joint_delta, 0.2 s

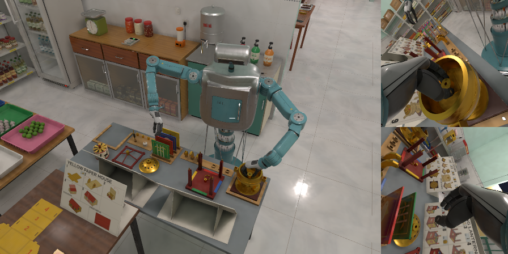R joints 41 102 -55 124 85 -16 -24, 432 -394 247, 38 -13 -92, 68 71 18, 28, tips 15 25 124, 20 68 125, 4 68 125. L joints 81 46 -94 73 122 -61 -82, 504 229 126, 0 0 -100, 9 100 0, 26, tips 16 -26 124, 21 -67 126, 4 -67 125. Torso joints 316. Base. Camera 1635 196 1404, -73 -22 -64, -28 96 -1

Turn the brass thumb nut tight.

R500500500501499500501501t500500500 L498402522350498310272484t498492498i499508498m500502500 B500500500
